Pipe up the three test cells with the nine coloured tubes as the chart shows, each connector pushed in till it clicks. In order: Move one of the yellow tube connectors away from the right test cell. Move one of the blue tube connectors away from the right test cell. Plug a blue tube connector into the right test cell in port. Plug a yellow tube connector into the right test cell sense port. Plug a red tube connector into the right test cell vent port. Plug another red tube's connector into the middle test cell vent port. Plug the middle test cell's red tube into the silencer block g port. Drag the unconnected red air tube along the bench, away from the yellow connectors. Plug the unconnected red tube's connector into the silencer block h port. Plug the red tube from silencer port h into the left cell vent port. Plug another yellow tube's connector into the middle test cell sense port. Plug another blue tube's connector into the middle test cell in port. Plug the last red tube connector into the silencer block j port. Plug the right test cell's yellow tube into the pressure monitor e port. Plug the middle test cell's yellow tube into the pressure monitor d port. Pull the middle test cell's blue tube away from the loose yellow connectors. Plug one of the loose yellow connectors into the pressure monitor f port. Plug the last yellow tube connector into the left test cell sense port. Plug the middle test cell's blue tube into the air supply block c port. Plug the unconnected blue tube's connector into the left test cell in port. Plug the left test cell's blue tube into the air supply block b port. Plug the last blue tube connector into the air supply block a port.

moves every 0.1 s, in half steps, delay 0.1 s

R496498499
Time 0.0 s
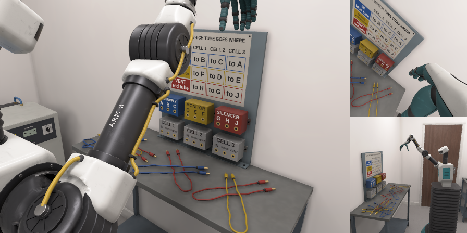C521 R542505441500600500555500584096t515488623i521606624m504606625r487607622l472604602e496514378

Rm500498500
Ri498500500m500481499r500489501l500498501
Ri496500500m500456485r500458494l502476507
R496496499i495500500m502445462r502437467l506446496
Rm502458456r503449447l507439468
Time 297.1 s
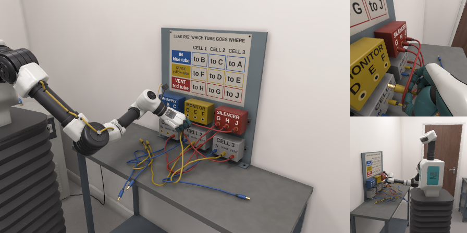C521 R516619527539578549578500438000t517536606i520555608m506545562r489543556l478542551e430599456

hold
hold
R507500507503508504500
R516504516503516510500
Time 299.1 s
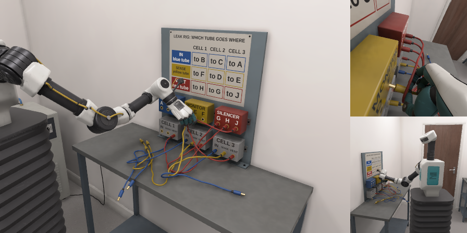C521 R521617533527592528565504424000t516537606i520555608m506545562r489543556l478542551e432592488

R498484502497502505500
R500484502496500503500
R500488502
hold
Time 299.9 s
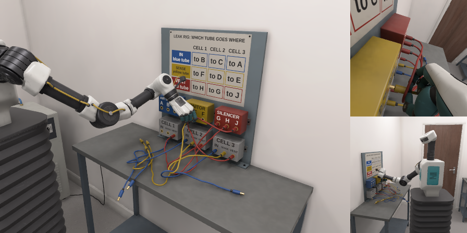C521 R522614534524594525565503424000t515537606i520555608m506545562r489543556l478542551e433589492

R504492518
R504490518
R505492520
R505494520
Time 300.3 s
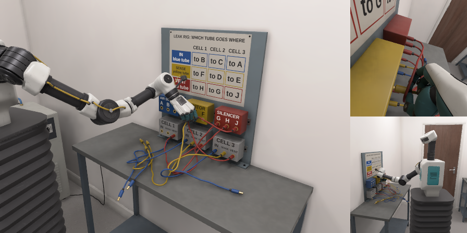C521 R522614535524594524565503424000t514538606i520556608m506545562r489543556l478542551e433588494

R505494522
hold
R504494516
hold
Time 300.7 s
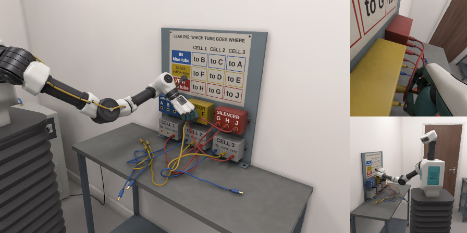C521 R523614536524594524565503424000t514538605i520557608m506545562r489543556l478542551e433587495

hold
Rt504506497i501490495m500500501r500500501l500500501
R504494516t503500499i500497497m500499505r501498503l501499503
Rt503493501i499506499m500497508r501498505l501498507
Rt503490503i498508500m500499507r500498508l501498505
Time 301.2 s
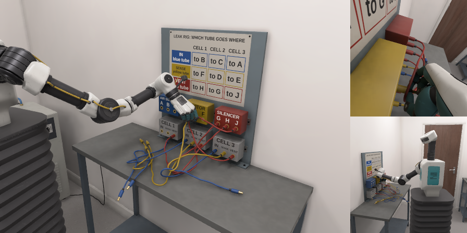C521 R523614536524594525565503424000t515538605i518560608m506544567r490541559l479540554e433587495

R501496510500500500500t503489503i499507499m500500506
R499500504t502491501m500501505r500500504l500500502
Rt501498499r500500502l500500502
Rt500501499
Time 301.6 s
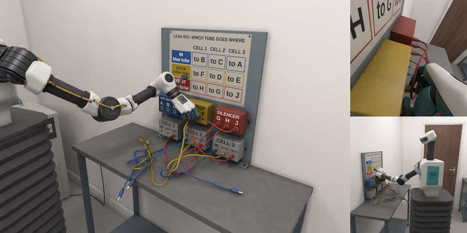C521 R524614539524594525565503424014t518527607i517568607m506544574r490540565l478539558e433586497

Ri500498500l500500501
Ri500497500
hold
hold
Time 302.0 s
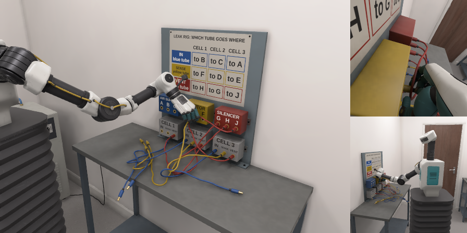C521 R524614538524594525565503424011t518528607i517566608m506544574r490540566l478539559e433586496

Ri500498500l501500501
Ri500498500
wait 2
Ri500498499
R490484489
R478460473500498500500
R482438456500490498500i500498499
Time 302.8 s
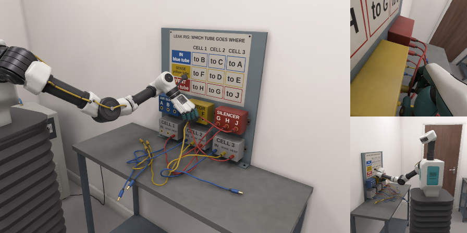C521 R522611536524594525565504424010t518529607i518564607m506544574r490540566l479539560e434588493

R502428443497480496500i500499500
R518432439495476497500i500500501
R521444447496478499500i500501501
R513462464498484498500i500501500
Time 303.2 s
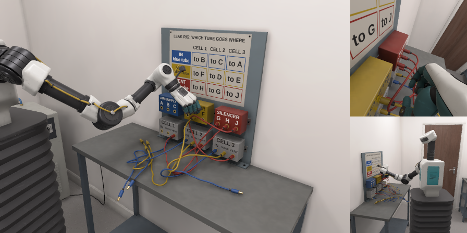C521 R525598524522594526576500435010t518529607i518565608m506544574r490540566l479539560e440587478

R504480485
R497492496
hold
hold
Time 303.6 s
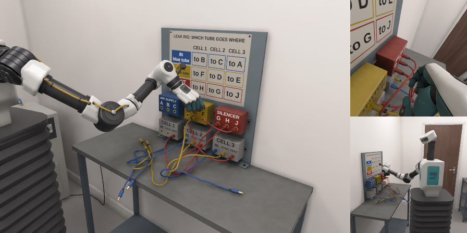C521 R525597523522594527578500437011t518529607i518565608m506544574r490540566l479539560e442586475

hold
hold
R498496498
R497496496
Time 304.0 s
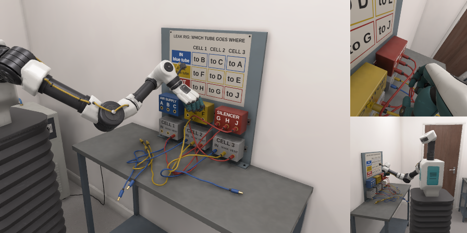C521 R525597523522594527578500437011t518529607i518565608m506544574r490540566l479539560e442586474

hold
R498496498
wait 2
R519504507496498503500t500505500i500495500
R541512517495498505500t500503499i500498499m500500499l500500499
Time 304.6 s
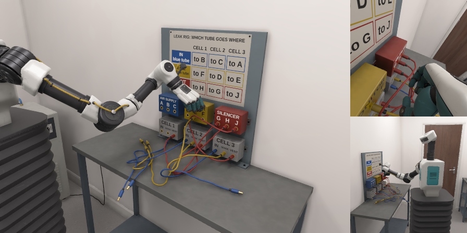C521 R526597522522594526578500437011t518529607i518565608m506544574r490540566l479539560e442585476

R552526525491500507500t500504500i500496500m500499500l500499500
R548536524489500508500t500501499i500498499m500500499l500500499
R531544518491500505500t500504498i501495498m500500497r500500497l500500498
R515544508494500503500t500499500i500499500m500501500r500501500l500501500
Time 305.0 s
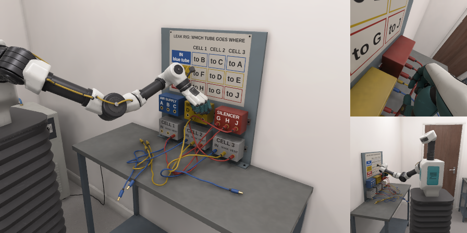C521 R536604527516597521578501438004t518533606i518561607m506543573r490540566l479539559e442578492

R504544499t500502499i500496499m500500499r500500499l500500499
R499540496t500499501i500500501m500500502r500500502l500500501
R494528497498500500500t500504499i500497499m500500499r500500499l501500499
R491512495496500503500t500499501i500502501m500500502r500500501l501500501
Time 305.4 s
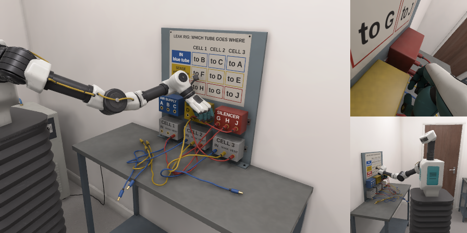C521 R537614527514597518578500438001t518534605i518558607m506543573r490540565l479539559e440578493

R484502484495500505500t500499501
R472500470491500507500
R449504453483500510500
R430506443480500515500
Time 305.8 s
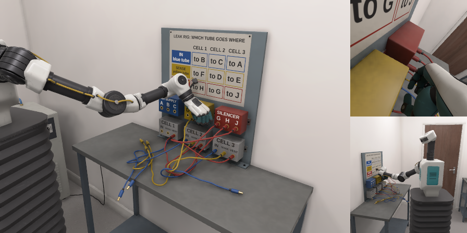C521 R534615523510599514578500438003t518534606i519560608m506543574r490540566l479539559e440582488

R419512439482500515500
R419514441486500512500
R421518442491500509500
R427518441495500507500
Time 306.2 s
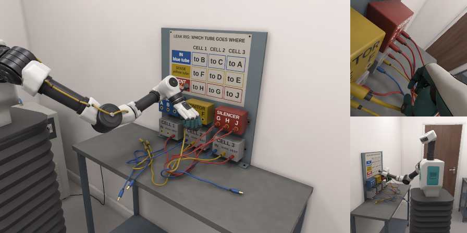C521 R518618511502600502578499438003t518534606i519560608m506543574r490540566l479539559e438591471

R440516446
R454514456
R472506476
hold
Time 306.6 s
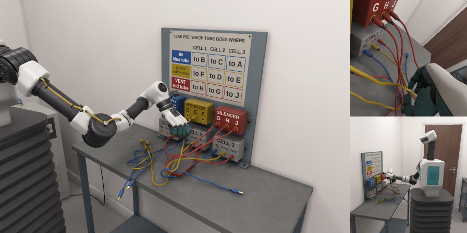C521 R507622501501600500578500438003t518534606i519560608m506543574r490540566l479539559e438591453

hold
hold
hold
R496498501
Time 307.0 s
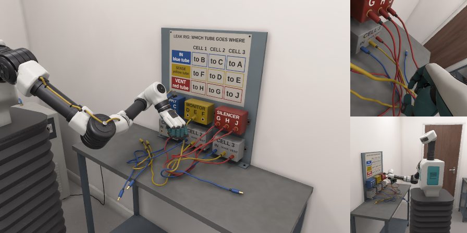C521 R506622501500600500578500438003t518534606i519560608m506543574r490540566l479539559e438591453

R496498503
hold
hold
hold
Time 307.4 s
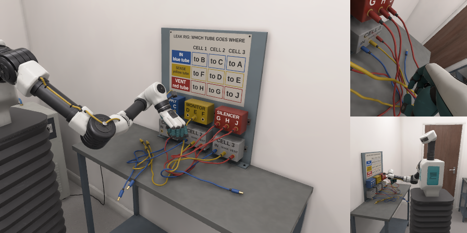C521 R506623501500600500578500438003t518534606i519560608m506543574r490540566l479539559e438591453

R479482523502488500500t500495500i499505500
R458470546504476499500
R446476562508468499500
R445492566510464499500
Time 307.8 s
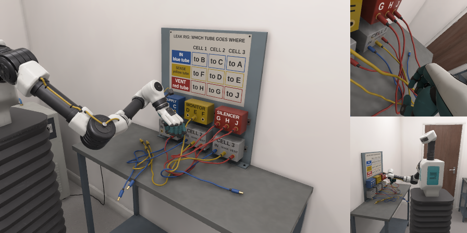C521 R501619507500600502584501446009t518529606i518565608m506543574r490540566l479539559e436593454

R450516563512462498500
R457534556514464498500
R462544550516464500500
R462548546516464500500
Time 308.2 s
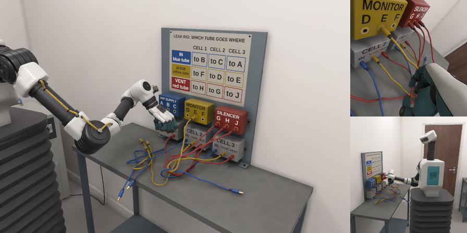C521 R492624519500599511595504470010t518529606i518565608m506543574r490540566l479539559e430599453

R461546540518464498500
R461542538518464498500
R458540534518464500500
R458540532518464500500
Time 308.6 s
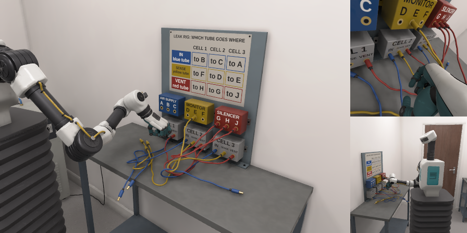C521 R484633528496598522600505496010t518529606i518565608m506543574r490540566l479539559e424603447

R459536526518464498500
R461534522518466498500
R464530517518466500500
R467528513518468500500
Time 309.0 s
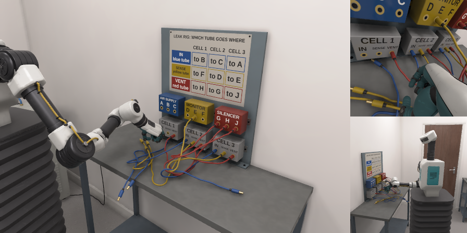C521 R476641534491594532598503521010t518529606i518565608m506543574r490540566l479539559e420603439

R478528505514476498500
R488530502508484499500
R494520503504492499500
hold
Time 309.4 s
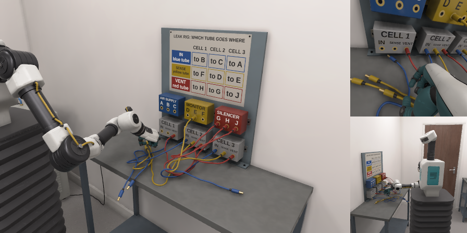C521 R472647535486592537593500536010t518529606i518565608m506543574r490540566l479539559e418603436

hold
hold
R494510515494504497500t500502500i500499500
R488526530485508496500t500505498i500496498m500500498r500500499l500500499
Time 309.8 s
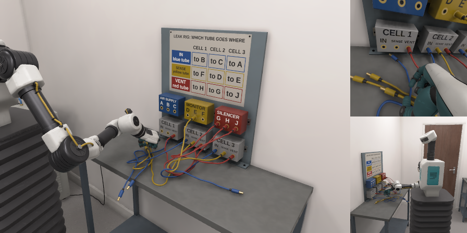C521 R472648535486592537593499536010t518529606i518565608m506543574r490540566l479539559e417605438

R483538539481510495500t500502499i500498499m500501500r499500500l500499500
R486540532483508494500t500504498i501496498m500500498r500500498l500500499
R491540519490506497500t500498501i500501501m500500501r500500501l500500501
R497532505t500501500i500498500m500499500r501500500l500501500
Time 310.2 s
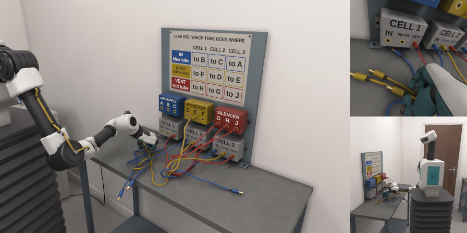C521 R470656541491596527595500531005t518533605i518562606m506544573r490540565l479539559e406614453

R499520496t500498501i500502501m500500502r500500501l500500501
Rt500502500i500498500m500501500r500500499l500500499
Rt500499501i500501501m500501501r499500500l500499500
Ri499501502
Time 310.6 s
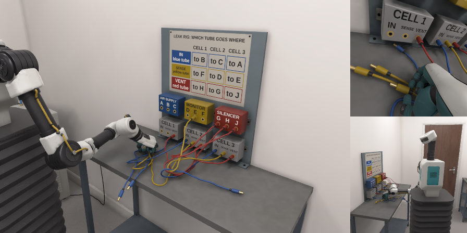C521 R470659541491596527595500530005t518533605i518562607m506544573r490540565l478539559e406614453

Rr500500501
Rt499498502m500500501
hold
Rt499502501i500498501
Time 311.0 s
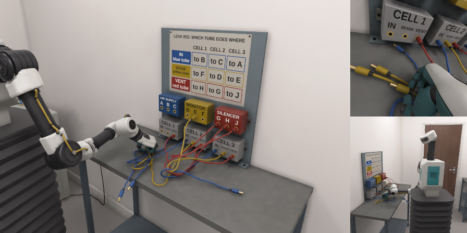C521 R470659541491596527595500530005t518532606i518562607m507544574r490540566l478539559e406614453

Rt500504501i501496501
Rt500504500i501495500
Rt500499500i500499500
Rt500502498i500496498m500500499r500500499l501501500
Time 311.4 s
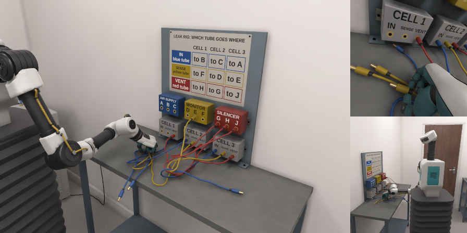C521 R470659541491596527595500530002t518534607i519560608m507544574r490540566l478539559e406614453

Rt500506496i501493496m500500497r500500497l501501498
Rt501509495i502491495m500500497
Rm500500497r500500497l501500497
Rt501507497m500500497r500500497
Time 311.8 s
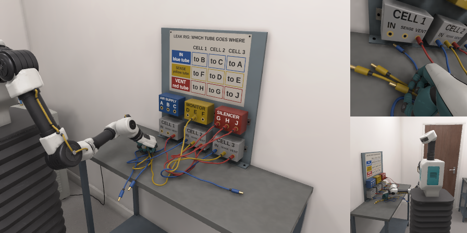C521 R470660541491596527595500530000t518536605i519556606m507544571r490540564l479540557e406614453

Rm500500497r500500497l500500498
Rt500507497m500500497r500500497l500500498
Rt500507497i500493497m500500497r500500497l500500498
R498498502m500500497l500501498
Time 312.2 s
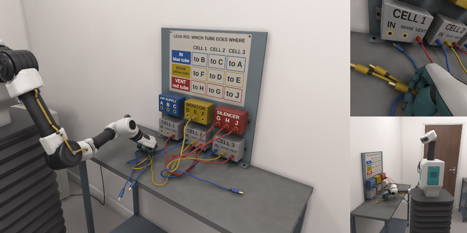C521 R470660541491596527595500530000t518537605i519557606m507544568r490540560l479539555e406614453

R498496502m500500497r500501497l500501498
R498490502
R496484503t500508497m500501498l500501498
R496482503
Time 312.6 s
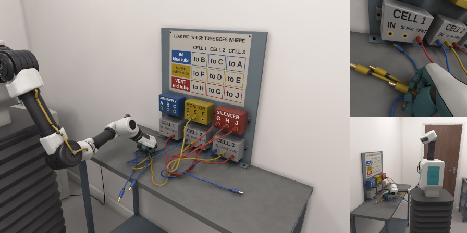C521 R470658541491596527595501530000t518537605i519556606m507544564r490541557l478541552e406614453

R498486502r499501499l500501499
Rt501507497i501493497m500500499
Rt501504498i501495498r500502499
Rt501503499i501496499
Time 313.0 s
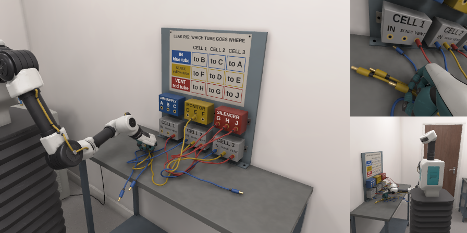C521 R470657541491596527595501530000t518537606i519557607m507545563r490542556l478542551e406614453

hold
R498488500m500500501
R498476500
R498460498
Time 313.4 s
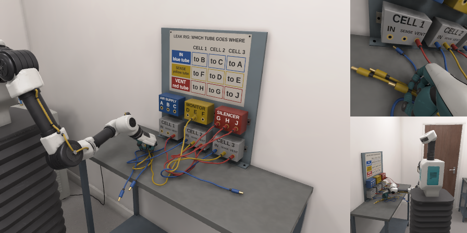C521 R470656541491596527595501530000t518537606i519557608m507545563r490543556l478542551e407614453

R501452494
R501462494
hold
R498494500
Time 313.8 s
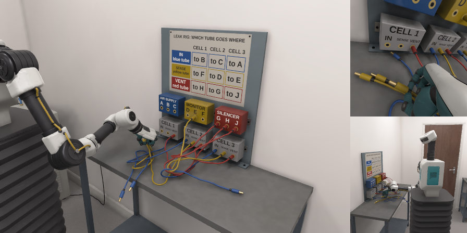C521 R470649540491596527595500530000t518536606i519557608m507545564r490543556l478542551e410612450

hold
hold
hold
hold
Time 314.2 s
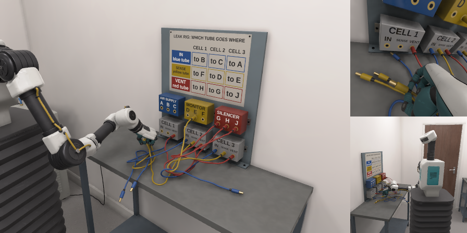C521 R470648540491596527595501530000t518536606i519557608m507545564r490543556l478542551e410612450

R504470497500506498500
R507442495501514496500
R511430494505526495500r499500501
R512436496507534495500r499500500
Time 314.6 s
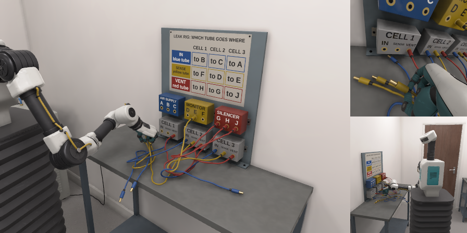C521 R471641540494596528597499524000t518536606i519557608m507545564r490543556l478542551e412611450

R512440496509538493500t500505497i500495497m500500499
R514442496509538493500t501506497i501494497
R523446495509538495500t501507496i501493496r500501500
R535450493511538494500t501508496i502492496
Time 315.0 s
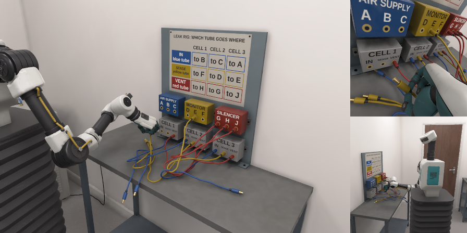C521 R475630539507594535600494497000t518537606i519556607m507545563r490542556l478542551e412612455

R547456491514538496500t501509496
R557460490518536496500
R565466489520534495500i501492496
R569468486520534495500
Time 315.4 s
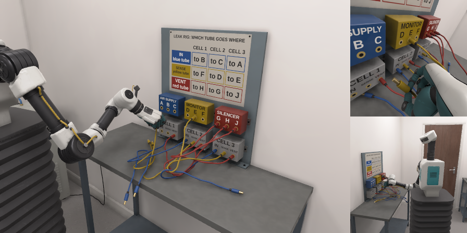C521 R486621537519589542595493471000t518537606i520556607m507545563r490543556l478542551e418608458

R569468486520536495500
R567468487520534495500
R561476489520532495500
R553486493518530498500
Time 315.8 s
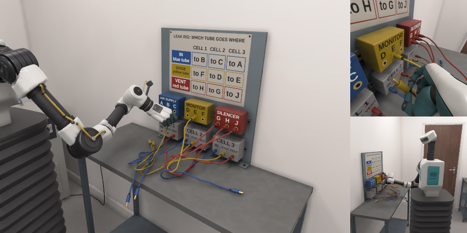C521 R501615535533582547585496448000t518537606i520556608m507545563r490543556l478542551e425604460

R539508505514520498500
R524526515506510497500
R510526513
hold
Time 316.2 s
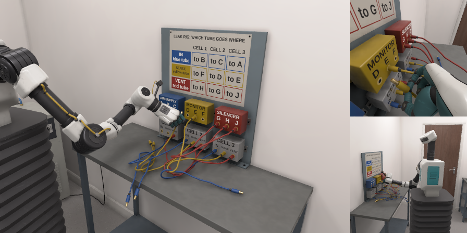C521 R509618536539578549578500437000t518537606i520556608m507545563r490543556l478542551e424604466

hold
R496496499
hold
hold
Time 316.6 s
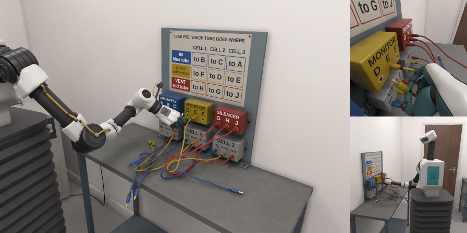C521 R510619536540578549578499437000t518537606i520556608m507545563r490543556l478542551e424604466

hold
hold
R505502509495504509500
R512506516488506516500
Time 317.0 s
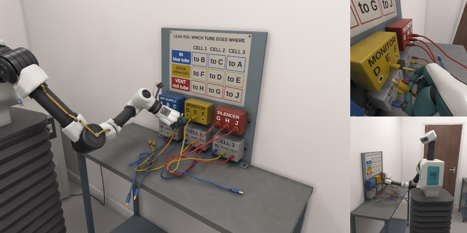C521 R510619536539578548578500437000t518537606i520556608m507545563r490543556l478542551e424604468

R515506520486506518500
R510506517488504516500
R506502511493502509500
hold
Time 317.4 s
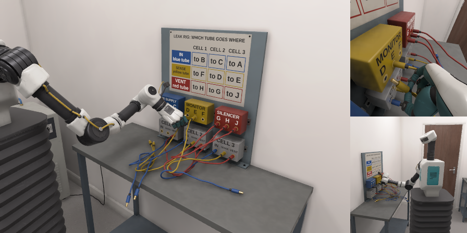C521 R512622539532586540575503434000t518537606i520556608m507545563r490543556l478542551e426601479

hold
hold
R503496504
R507496509
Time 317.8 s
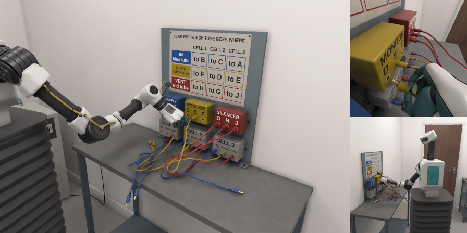C521 R513622540532586540575503434000t518537606i520556608m507545563r490543556l478542551e426601480

R508494511
R507492509498500502500
R503486506489498508500
R500480502480496515500
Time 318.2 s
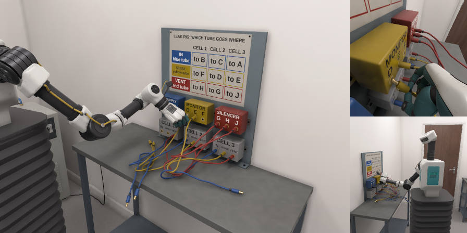C521 R514621541530588537574503433000t518537606i520556608m507545563r490543556l478542551e426599484

R498478500476496517500
R500478500476496519500
R500476502476496517500
R500474502478498515500
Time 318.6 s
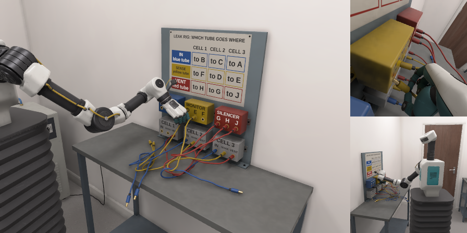C521 R513620540517596523575503434000t518537606i520556608m507545563r490543556l478542551e428594492

R500472502491498505500
R500470502505498493500
R502468502512498486500t501510495i501491495
R505466503514498484500
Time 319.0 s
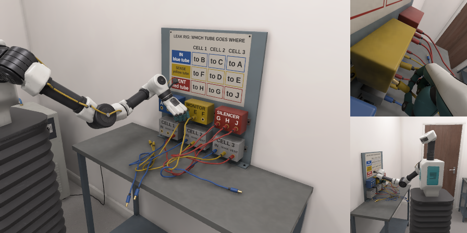C521 R512618540516596523575503434000t517537606i520556608m507545563r490543556l478542551e429594492

R505466503
R505468503505498491500
hold
hold
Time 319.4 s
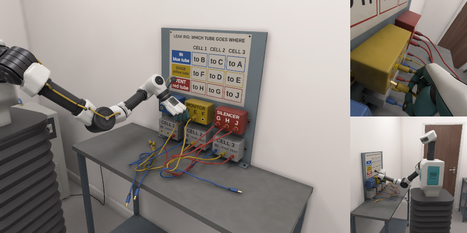C521 R513615539520594527575503434000t516538606i519556609m507545563r490543556l478542551e429595489

hold
hold
hold
hold
